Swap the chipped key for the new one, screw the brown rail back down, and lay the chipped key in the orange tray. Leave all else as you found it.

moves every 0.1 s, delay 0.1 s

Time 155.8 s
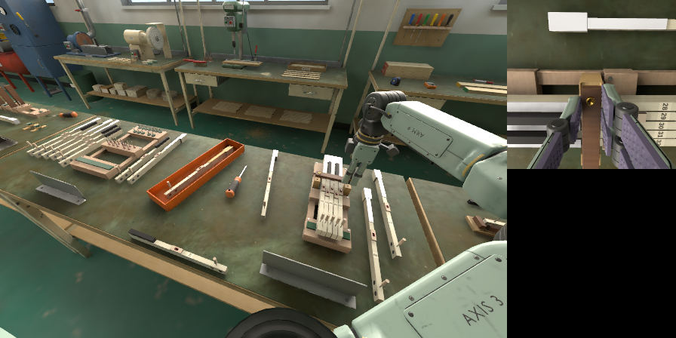C541 R581607364500600500466500406020e585547274

hold
hold
R500505499
R500509499
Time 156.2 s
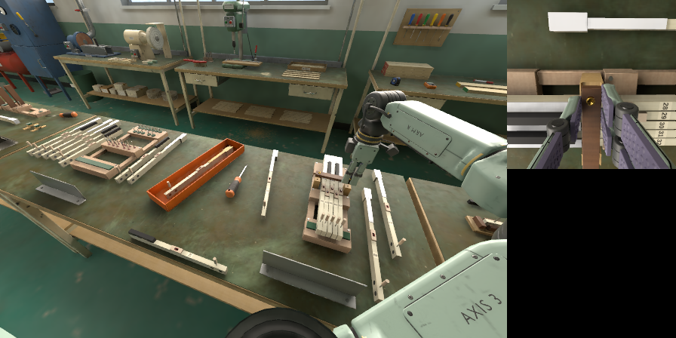C541 R581607364500600500466500406020e585547274

R500511499
R500509500500501500500
R501506500
hold
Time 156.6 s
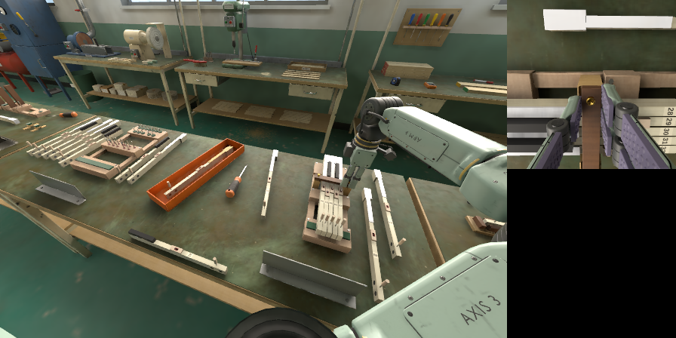C541 R581611364500600500466500406020e585548274

R500500500
hold
hold
R500501500500499500500
R499501500500498500500
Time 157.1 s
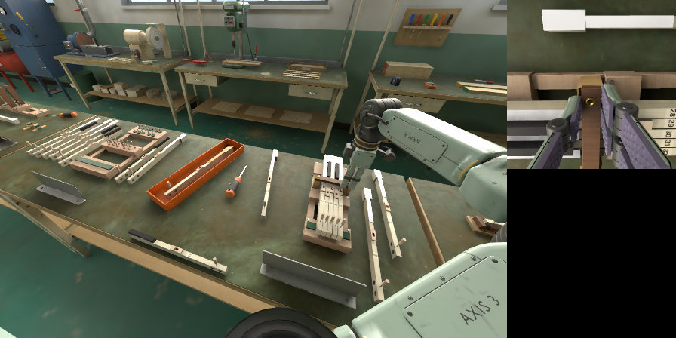C541 R581611364500600500465500406020e586548274

R499501500
hold
hold
R500501500500499500512
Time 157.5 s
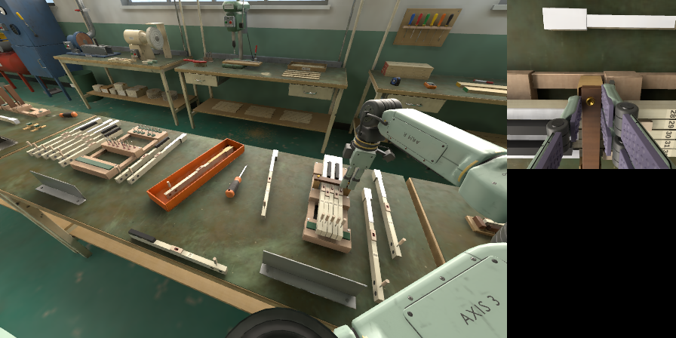C541 R581612364500600500467500406020e586549274

hold
hold
hold
hold
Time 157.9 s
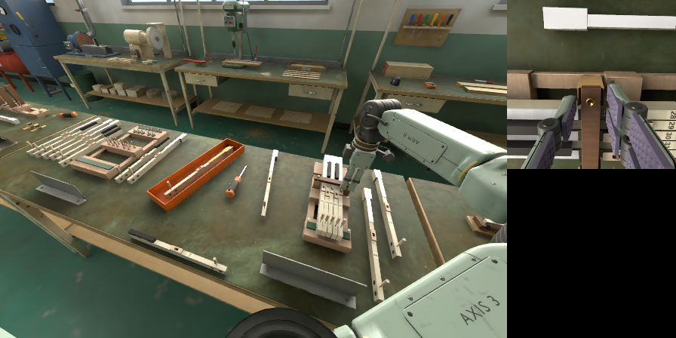C541 R581612364500600500468500405032e586549274

hold
R492489500500490500520
R482479501500477500500
R469482502500461500500
R460492503500449500500
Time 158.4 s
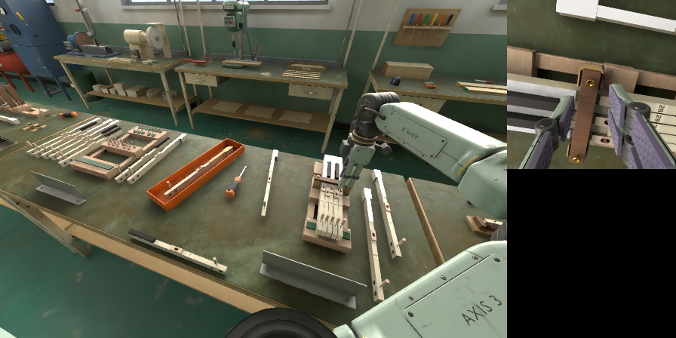C541 R576606364500600500490500401039e585547274

R456498503500444500500
R455499503500441500500
R456498503500442500500
R455498503500442500500
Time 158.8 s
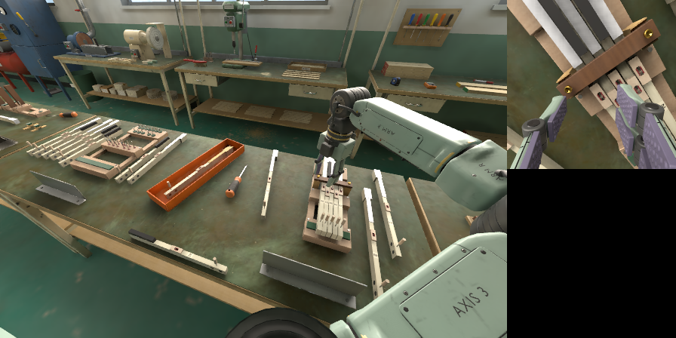C541 R558605365500600500565500424052e584549278

R454498503499441500500
R455499503499441501500
R455499503500442501500
R455498504500442500500
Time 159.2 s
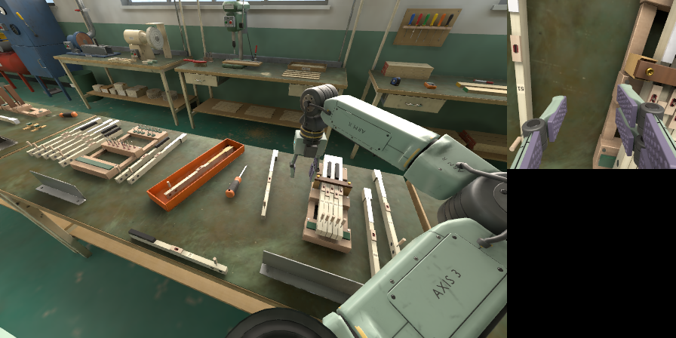C541 R539605367500600500600500499052e581552286

R456498503500442500500
R455498503500441501500
R455498503500442501500e484512527
R455498503500441500500
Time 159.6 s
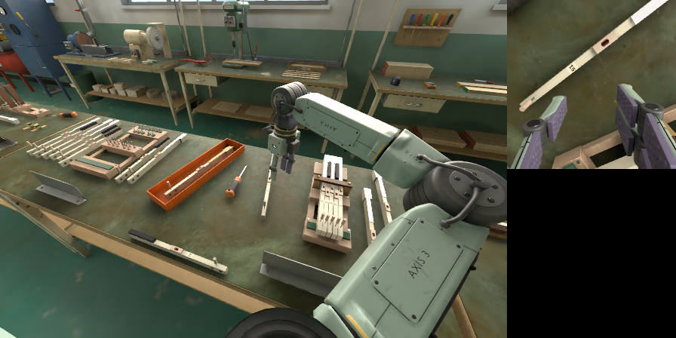C541 R520604368500600500567500574052e576555297

R455498504500441500500
R456498503500443500500e476497524
R456498503500443500500e475491521
R456498503500442500500
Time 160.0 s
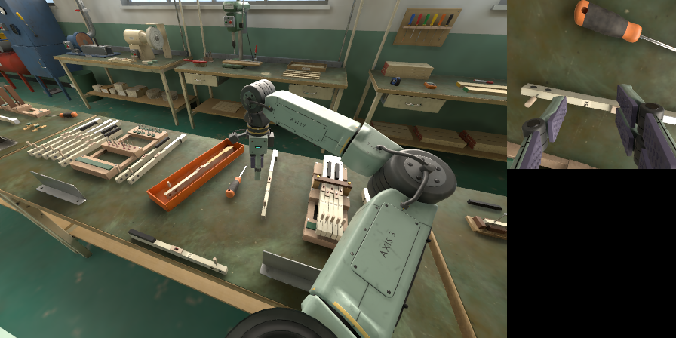C541 R501603370501600500489500599052e567558308

R456499503500441501500
R459502503500443501500
R468513502500448501500
R480524501500458500500
